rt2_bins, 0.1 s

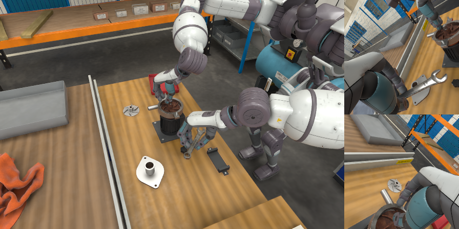R 813 -15 899, 0 -1 -100, 55 -84 1, 16, tips 25 42 152, 30 78 154, 6 78 154. L 818 300 942, 20 3 -98, -70 70 -13, 10, tips 21 -43 153, 29 -73 154, 6 -74 154. Base. Camera 1071 723 1528, -27 -68 -68, -93 36 2

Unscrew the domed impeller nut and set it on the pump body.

0 128 128 128 128 128 128 208 128 127 128 128 128 128 128 128 128 128 128 128 128 128 128 255 128 128 128 128 128 128 128 128 128 128 128 128
